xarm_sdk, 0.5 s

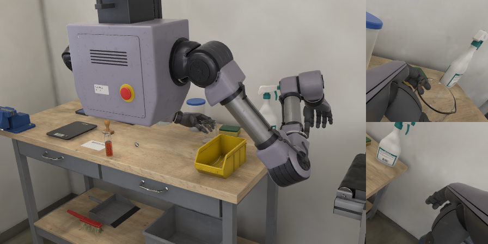R 487 -386 211, 0 0 -100, 100 0 0, 96, tips 15 -12 123, 26 105 124, 5 106 125, -16 106 122, -40 102 103. L 654 112 80, -8 -89 -46, -100 9 1, 63, tips 16 -8 124, 24 -85 125, 5 -86 126, -14 -84 122, -35 -80 109. Base. Camera -822 -680 718, 80 50 -34, 52 -85 -4
right.set_servo_cartesian([486.9, -386.2, 210.5, 180.0, 0.1, 90.0])
right.set_gripper_position(850)
right.move_thumb(15.0, -12.0, 123.1)
right.move_index(25.9, 105.4, 124.4)
right.move_middle(5.0, 106.3, 125.3)
right.move_ring(-16.1, 106.2, 121.7)
right.move_little(-39.7, 102.0, 103.2)
left.set_servo_cartesian([653.5, 112.4, 79.7, 179.1, -62.8, -94.4])
left.set_gripper_position(555)
left.move_thumb(15.8, -7.8, 124.4)
left.move_index(23.9, -84.9, 125.5)
left.move_middle(5.0, -86.1, 125.6)
left.move_ring(-14.1, -83.8, 121.6)
left.move_little(-34.9, -79.8, 109.3)
base.move(0.0, 0.0, 0.0)

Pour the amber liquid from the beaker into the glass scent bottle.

right.set_servo_cartesian([486.3, -386.1, 210.5, 180.0, 0.0, 90.0])
left.set_servo_cartesian([654.6, 110.5, 64.5, 179.1, -62.4, -94.2])
left.set_gripper_position(424)
left.move_thumb(19.0, -44.8, 117.4)
left.move_index(24.9, -66.9, 123.5)
left.move_middle(5.0, -72.9, 124.1)
left.move_ring(-16.0, -78.5, 121.7)
left.move_little(-35.3, -79.6, 109.3)
base.move(0.2, 0.1, 0.0)
